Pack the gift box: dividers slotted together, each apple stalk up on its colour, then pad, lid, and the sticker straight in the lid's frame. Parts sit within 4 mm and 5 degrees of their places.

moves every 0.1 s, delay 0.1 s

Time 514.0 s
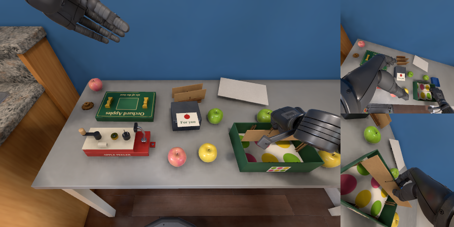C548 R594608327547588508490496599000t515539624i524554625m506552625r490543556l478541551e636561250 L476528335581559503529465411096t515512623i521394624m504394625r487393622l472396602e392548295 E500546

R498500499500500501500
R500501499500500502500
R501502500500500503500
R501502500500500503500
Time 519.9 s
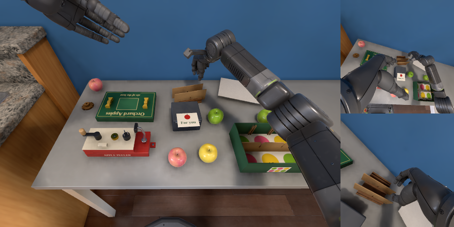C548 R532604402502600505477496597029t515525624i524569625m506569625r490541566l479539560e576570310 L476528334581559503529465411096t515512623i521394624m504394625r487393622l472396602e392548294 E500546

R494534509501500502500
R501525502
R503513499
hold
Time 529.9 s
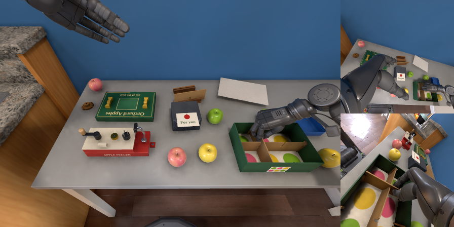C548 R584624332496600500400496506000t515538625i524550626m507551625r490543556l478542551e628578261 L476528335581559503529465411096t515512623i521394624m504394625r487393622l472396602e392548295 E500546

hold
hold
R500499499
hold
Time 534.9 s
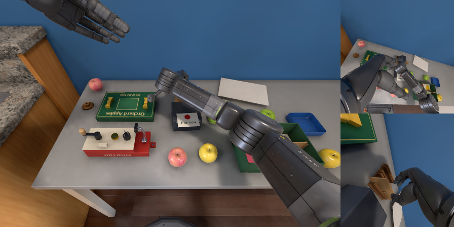C548 R518618394561576521472497596030t515524624i524570626m507569625r490540566l479539560e555582308 L476528334581559503529465411096t515512623i521394624m504394625r487393622l472396602e393548294 E500546

hold
R501506499t500505500i500494500m500495500e499500500
R501514499e498503499
R501518499501500500500t500505500i500494500m500495500e497506498
R500516499t500504500i500494500m500495500
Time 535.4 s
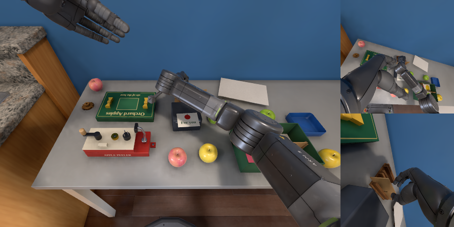C548 R518621394561576520472497596023t515528624i524565626m507566625r490540566l479539560e555582308 L476528334581559503529465411096t515512623i521394624m504394625r487393622l472396602e393548295 E500546

R500509499t500504500i500494500m500495500
R501502499t500504500i500494500m500495500
R501499499t500504500i500494500m500494500
Rt500504500i500494500m500494500
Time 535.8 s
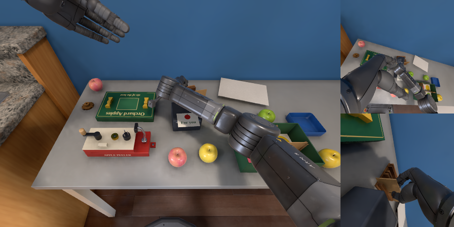C548 R518625394561576521472496596012t515532624i524558626m507560626r490540566l479539560e554584307 L476528334581559503529465411096t515512623i521394624m504394625r487393622l472396602e393548294 E500546

Rt500504500i499493500m500494500
Rt500505500m500494500
Rt500505500
Rt500503499i499496499m500499499
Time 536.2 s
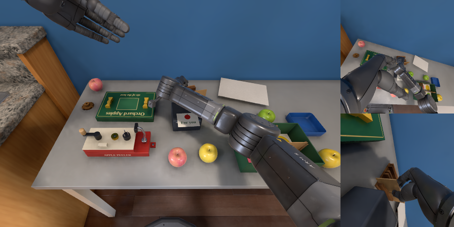C548 R518626394561576521472496596002t515536625i524553626m507554626r490540566l479539560e554584307 L476528334581559503529465411096t515512623i521394624m504394625r487393622l472396602e393548294 E500546

Rt501507497i499495498m499498498r500501498l500500499
Rt501511496i498493497m499496497r500500497l500500497
Rt501512496m499495497l501500497
Ri498493497r500500497
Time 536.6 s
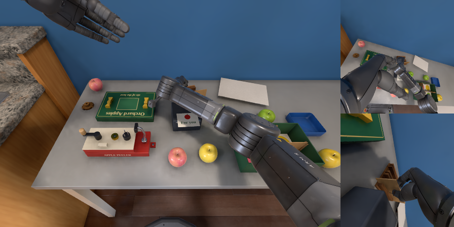C548 R518626394561576521472496596000t515537624i524551626m506552625r490540564l479539559e554584307 L476528334581559503529465411096t515512623i521394624m504394625r487393622l472396602e393548294 E500546

Rr500500497l501501497
R501491499
R501479499r500500497l500500498
R501464499m500496498r500500497l500500498
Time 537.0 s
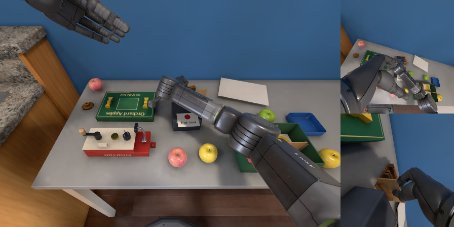C548 R518625394561576521472496596000t515538624i523551626m506552625r490540561l479540555e554584307 L476528334581559503529465411096t515512623i521394624m504394625r487393622l472396602e393548294 E500546

R501453499
R501451499
R501459499r499501498l500501498
R501473499
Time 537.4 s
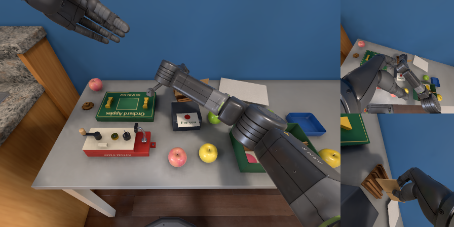C548 R518608394561576521472496596000t515538624i523551626m506552625r491540558l479540553e556577310 L476528334581559503529465411096t515512623i521394624m504394625r487393622l472396602e393548294 E500546

R501487499
Rr500502499l500501499
R501499499
hold
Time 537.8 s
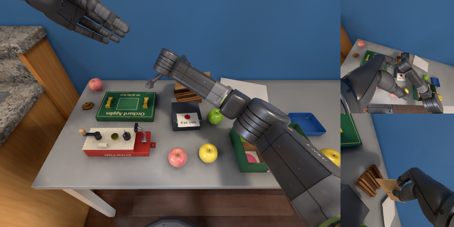C548 R518602394561576521472496596000t515538624i523551626m506552625r490542556l478541551e556574311 L476528334581559503529465411096t515512623i521394624m504394625r487393622l472396602e393548294 E500546

B499499500
B493495500
B481488500
B468479500
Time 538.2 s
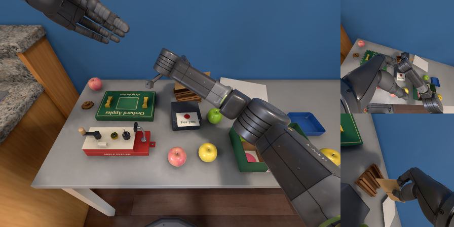C549 R518602393561576521472496596000t515538624i523551626m506552625r490542556l478542551e557574310 L476529334581559503529465411096t515512623i521394624m504394625r487393622l472396602e393548294 E500546

B459473500
B455470501
B456471501
B463476500
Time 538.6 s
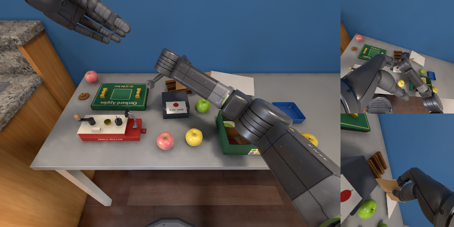C548 R518601393561576521472495596000t515538624i523551626m506552625r490542556l478542551e555575314 L477528333580559503529466411096t515512623i521394624m504394625r487393622l472396602e391548298 E500546

B473483500
B487492500
hold
hold
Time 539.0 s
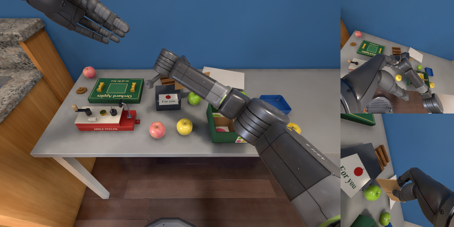C548 R517601394561576522472495596000t515538624i523551626m506552625r490542556l478542551e555575313 L476528335580559504529466411096t515512623i521394624m504394625r487393622l472396602e391548296 E500546

hold
hold
hold
hold
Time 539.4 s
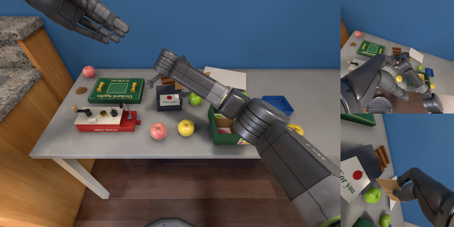C548 R518602393561576521472496596000t515538624i523551626m506552625r490542556l478542551e556574310 L476529334581559503529465411096t515512623i521394624m504394625r487393622l472396602e393548294 E500546

hold
hold
hold
R501499499
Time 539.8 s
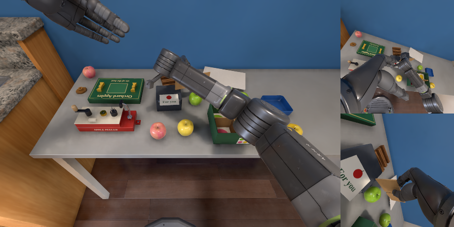C548 R518602394561576521472496596000t515538624i523551626m506552625r490542556l478542551e556574311 L476528334581559503529465411096t515512623i521394624m504394625r487393622l472396602e392548295 E500546

hold
R508497494500497500500
R516496488500492500500
R530494480501485500500
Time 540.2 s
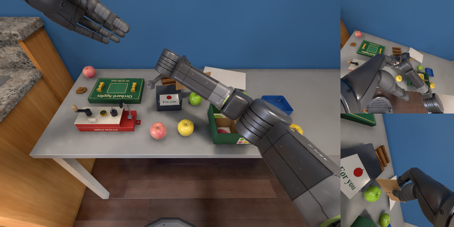C548 R519601393561576523469496595000t515538624i523551626m506552625r490542556l478542551e558575311 L476528334581559503529465411096t515512623i521394624m504394625r487393622l472396602e393548294 E500546

R541492472501479500500
R548490466501476500500
R551489464500474500500
R551489464500473499500e581493457
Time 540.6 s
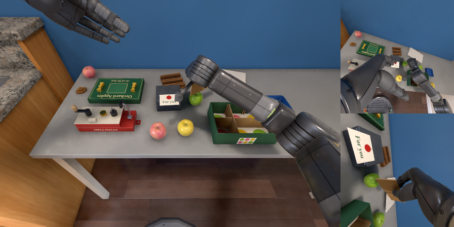C548 R535598382552576540443495582000t515538624i523551626m506552625r490542556l478542551e584580304 L476528334581559503529465411096t515512623i521394624m504394625r487393622l472396602e392548294 E500546

R551489464501473499500e577485450
R551489464501473500500
R551489464500473500500t501512496m500497499r500501500
R550489466500474500500
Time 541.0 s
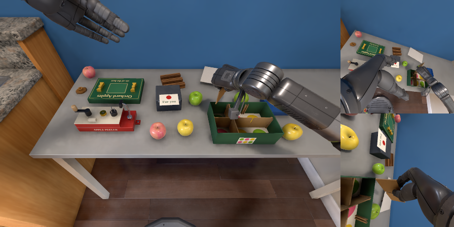C548 R554595369534574558417495556000t515538624i523551626m506552625r490542556l478542551e615575284 L476528334581559503529465411096t515512623i521394624m504394625r487393622l472396602e392548295 E500546

R548490468500475500500
R547490469500476500500
R546490471501476500500e521478450
R544496473501478500500i499494498m499495498e514486457
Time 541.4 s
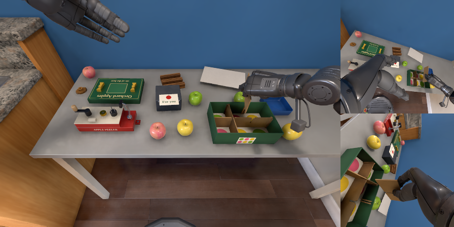C548 R573591356513574566403496524000t514538624i523551625m506553626r490543556l478542551e632563260 L476528335581559503529465411096t515512623i521394624m504394625r487393622l472396602e392548295 E500546

R536513478501481501500e508492469
R527529483501485501500
R515534491501492500500
R506529497
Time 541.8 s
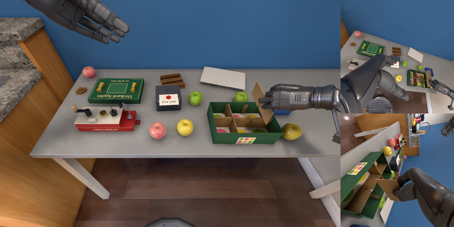C548 R585598348496573568400495500000t514538624i524551626m506553626r490543556l478542551e637559247 L476528335581559503529465411096t515512623i521394624m504394625r487393622l472396602e392548295 E500546

R501516500
R499505500
R499499499
hold
hold
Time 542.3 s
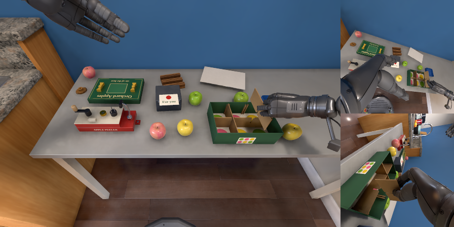C548 R586604348496573568400495499000t514538624i524551626m506553626r490543556l478542551e637560246 L476528335581559503529465411096t515512623i521394624m504394625r487393622l472396602e392548295 E500546

hold
hold
R497498500
hold
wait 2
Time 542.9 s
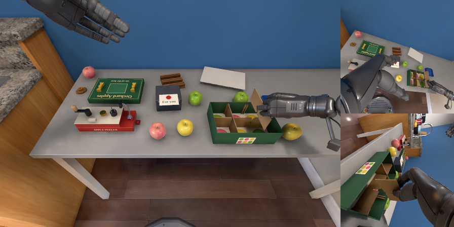C548 R586604348496573568400495499000t514538624i524551626m506553626r490543556l478542551e637560246 L476528335581559503529465411096t515512623i521394624m504394625r487393622l472396602e392548295 E500546

R499501500501499502500
R500503500501500504500
R500505500502500505500
R501504500502500505500
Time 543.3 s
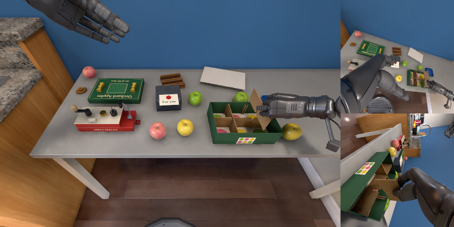C548 R585605348494572569400493499000t514538624i524551626m506553626r490543556l478542551e637561246 L476528335581559503529465411096t515512623i521394624m504394625r487393622l472396602e392548295 E500546

R500505499
R500504499
R499504499
R499504499
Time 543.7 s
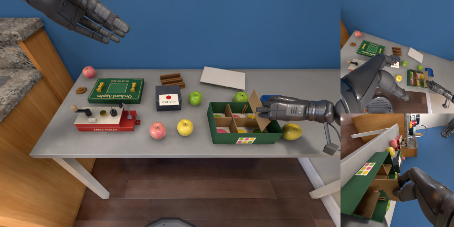C548 R586607348490571570401488499000t514538624i524551626m506553626r490543556l478542551e637561245 L476528335581559503529465411096t515512623i521394624m504394625r487393622l472396602e392548295 E500546

R498503498
R499502498
R499500499499501500500
R499500500497501500500
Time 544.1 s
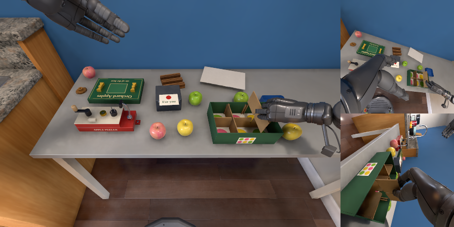C548 R586609348491571570401488499000t514538624i524551626m506553626r490543556l478542551e637562245 L476528335581559503529465411096t515512623i521394624m504394625r487393622l472396602e392548295 E500546

R499500501496500500500
R499501502496500500500t503512496i498493498m500494497
R499502502
R499503501499500500500
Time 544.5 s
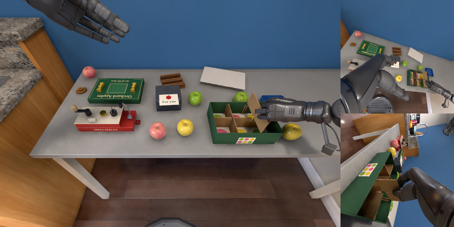C548 R586609348491574567401488500000t515538624i524551626m506552626r490543556l478542551e636563246 L476528335581559503529465411096t515512623i521394624m504394625r487393622l472396602e392548295 E500546

R499505499
R499507499
R499508499
R499508500
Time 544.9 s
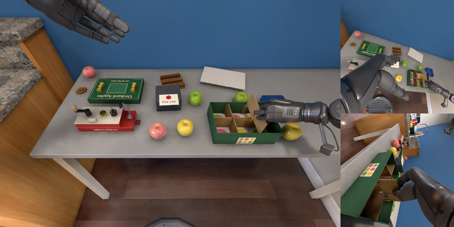C548 R586612349491575566401488500000t515538624i524550626m506552625r490543556l478542551e636564247 L476528335581559503529465411096t515512623i521394624m504394625r487393622l472396602e392548295 E500546

hold
hold
R500499499
hold
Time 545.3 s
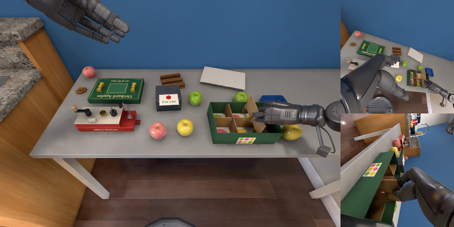C548 R585614349491575566401488500000t515538624i524550626m506552625r490543556l478542551e636565247 L476528335581559503529465411096t515512623i521394624m504394625r487393622l472396602e392548295 E500546

hold
R499506500
R499513500499500500500
R499517499
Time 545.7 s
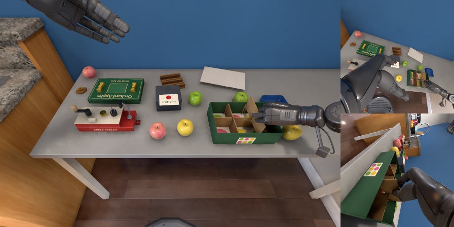C548 R586616349491575566401488500000t515538624i524550626m506552625r490543556l478542551e636565247 L476528335581559503529465411096t515512623i521394624m504394625r487393622l472396602e392548295 E500546

R500517499499500500500
R500516499499500500500
R499514499
R499511500
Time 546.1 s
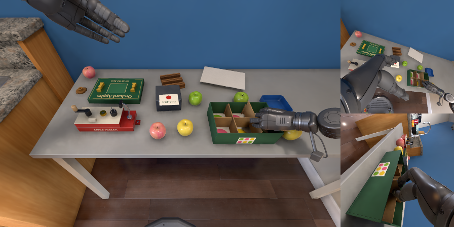C548 R586623348491576565401488500000t515538624i524550626m506552625r490543556l478542551e635569248 L476528335581559503529465411096t515512623i521394624m504394625r487393622l472396602e392548295 E500546

R499509500
R500505499
R499501499
hold
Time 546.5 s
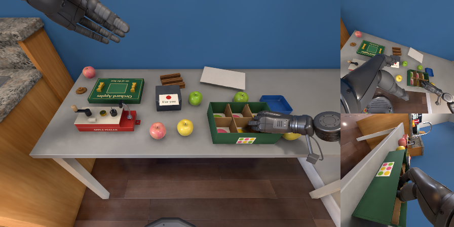C548 R586627348491576565401488500000t515538624i524550626m506552625r490543556l478542551e634571249 L476528335581559503529465411096t515512623i521394624m504394625r487393622l472396602e392548295 E500546

hold
Rt501506498i499497499m500497499
R499498500t500501500i500501500m500499500
Rt500499500m500501500
R500495499t500499500i500502500m500502500
R500485499t500498499i500502500m500503499
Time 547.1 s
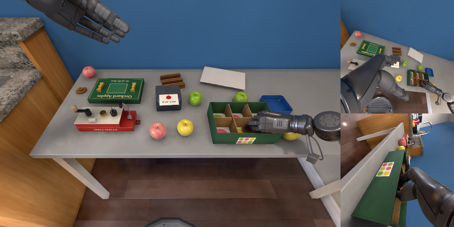C548 R586627349491576565401488500001t515536625i524552626m507553626r490543556l478542551e634571249 L476528335581559503529465411096t515512623i521394624m504394625r487393622l472396602e392548295 E500546

R499474500t500497500i500503500m500503500
R499470500t500492500i500511500m500509500r500498503l500499503
R499472499i500514501m500509500r500497504
R500482499499500499500t500496500i499509500r500498506l501498506
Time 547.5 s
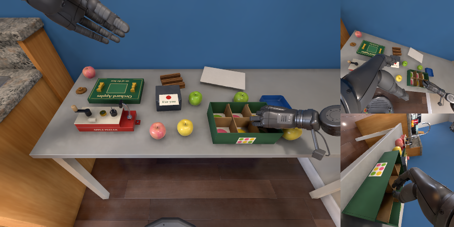C548 R586619349491576565401488500009t515533624i524556626m507557626r490543557l478541551e635567248 L476528335581559503529465411096t515512623i521394624m504394625r487393622l472396602e392548295 E500546

hold
R499498500500500500500i500499499r500500503l500500503
R499499500r500500502l500500502
Rr500500502l500500502
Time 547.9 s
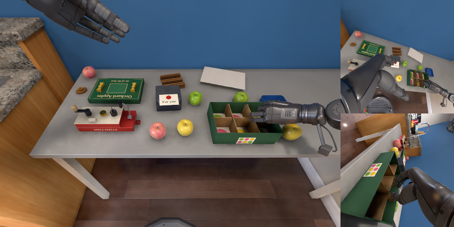C548 R586614349491576564401488500021t515529624i523564626m507564625r490540563l479539557e635566248 L476528335581559503529465411096t515512623i521394624m504394625r487393622l472396602e392548295 E500546

R499499499r500500502
Rr500500502
Rt500499500i500502500
Rt500491502i499513502m499492494
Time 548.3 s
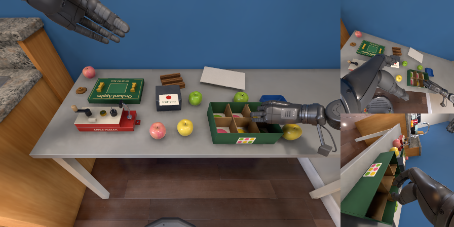C548 R586614349491576564401488500020t515529624i524564625m507564625r490540565l478539559e635566248 L476528335581559503529465411096t515512623i521394624m504394625r487393622l472396602e392548295 E500546

Rt500476502i498527502m498481477
Rt500467500i495532500m499480461l500500501
Rt501469497i493528496m500489459
Rt501480496m501500476
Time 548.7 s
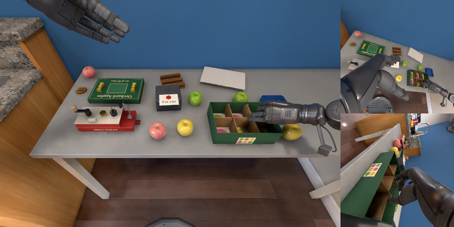C548 R586614349491576564401488500045t515508627i522589628m505546602r490540566l478539559e635566248 L476528335581559503529465411096t515512623i521394624m504394625r487393622l472396602e392548295 E500546

Ri496508497m501500488
Rt500496499m501500495
Ri499501500
Rm500500499
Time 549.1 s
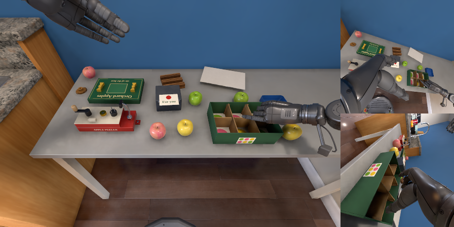C548 R586614349491576564401488500072t515488623i516606624m506544575r490540566l478539560e635566248 L476528335581559503529465411096t515512623i521394624m504394625r487393622l472396602e392548295 E500546

R494498500498501500500t500510502i500489502
R484496500495504501500t500512502i500488502e499498507
R470493501491508502500t500508501i500492501
R457490502487512503500t500504500i500497500
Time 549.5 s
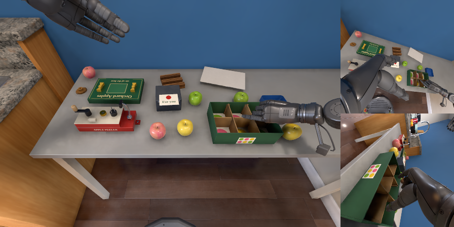C548 R583614349492578562401488503060t515495625i516597626m506544574r490540566l478539560e635566249 L476528335581559503529465411096t515512623i521394624m504394625r487393622l472396602e392548295 E500546

R447489502484514503500t500501500i500497500
R443488503482516503500t500506501i500492501m500500498r500500498l501500498
R441487503481518504500t500499500i499500500m501500500r500500501l501500500
R442487504481518504500t500500499m500500501r500500501
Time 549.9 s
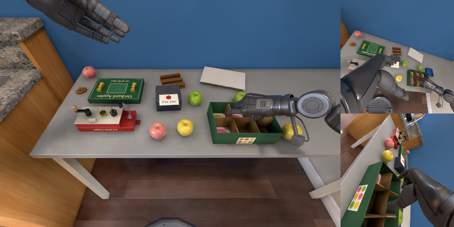C548 R564611349499589545404487523053t515500625i516591626m506544574r490540566l479539559e632569260 L476528335581559503529465411096t515512623i521394624m504394625r487393622l472396602e392548295 E500546

R442488503481518504500m500500501
R442489503481518504500
R442489503482518504500e461504549
R442489503482517504500
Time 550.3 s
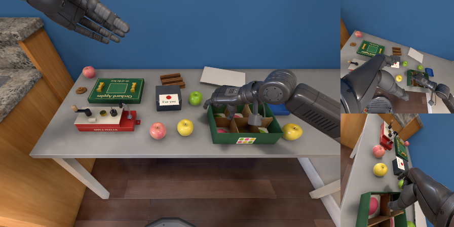C548 R541607349502598520413492549054t515500624i515593626m506544574r490540566l479539560e620574279 L476528335581559503529465411096t515512623i521394624m504394625r487393622l472396602e392548295 E500546

R446497503483516504500
R456517501485513504500
R470532500490509503500
R486535499495505501500
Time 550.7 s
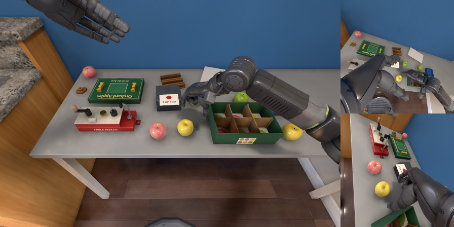C548 R520607350499600496426502567054t515500624i515593626m506544574r490540566l479539560e603576295 L476528335581559503529465411096t515512623i521394624m504394625r487393622l472396602e392548295 E500546

R496527500
R500514499
R501504499
hold
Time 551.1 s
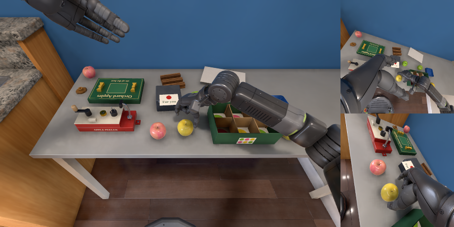C548 R516619350498600491429505570054t515500624i515593626m506544574r490540566l479539560e600581295 L476528334581559503529465411096t515512623i521394624m504394625r487393622l472396602e392548295 E500546

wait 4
R501499499
hold
R501499499
hold
hold
R500508499t500504501
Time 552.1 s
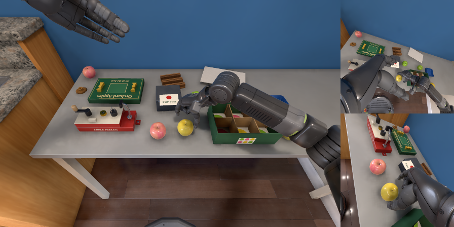C548 R516619350498600492429504570054t515500624i515593626m506544574r490540566l479539560e600581295 L476528334581559503529465411096t515512623i521394624m504394625r487393622l472396602e392548295 E500546

R500517499t500507501i501496500
R500522499
R501519499i500496500
R501511499t500502500i500496500
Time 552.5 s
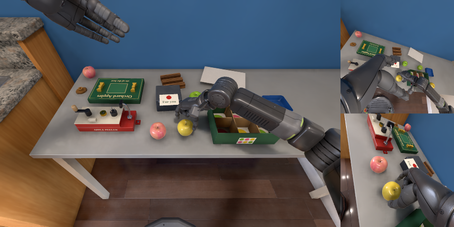C548 R516624350498600492429504570047t515505625i515590626m506544574r490540566l479539560e600584294 L476528334581559503529465411096t515512623i521394624m504394625r487393622l472396602e392548295 E500546

Rt500502500i500496500
R500500499i500496500
Rt500502500i500496500
Ri500496500
Rt500498500i500501500
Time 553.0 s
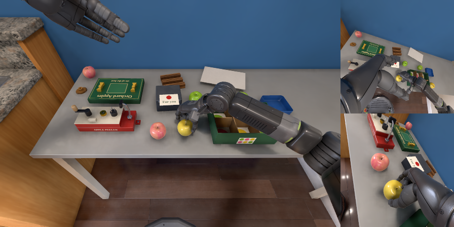C548 R516628350498600492429504570042t515508625i515585626m506544574r490540566l479539560e600585293 L476528334581559503529465411096t515512623i521394624m504394625r487393622l472396602e392548295 E500546

Rt500503500i500496500m500500499r500500499l500500499
Rt500509500i501490500m500500497r500500497l500500497
Rt500514499i501485499
R501491499m500500497r500500497
R501477499t501515499i501486499m500500497r500500497l501500498
